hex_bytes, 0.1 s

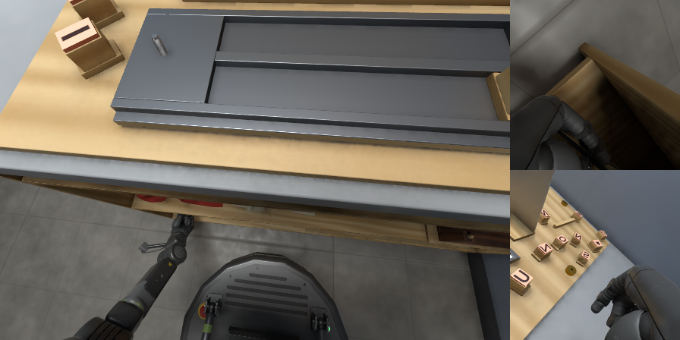R 401 30 59, -4 98 20, -10 -20 97, 25, tips 15 19 125, 15 74 125, 6 43 74, -10 40 66, -22 39 60. L -351 843 139, 2 9 100, 22 -97 8, 0, tips -1 -49 117, 21 -42 121, 9 -58 127, -10 -43 56, -22 -42 51. Base. Head 7 42. Camera 1005, -6 94 33, 100 6 0

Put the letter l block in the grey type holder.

800800800800800800BCF8008008008008008008008008008008008008008008008088007D2800800800FF881281480D8008008007FD8197E9800800800800800800800800800800800
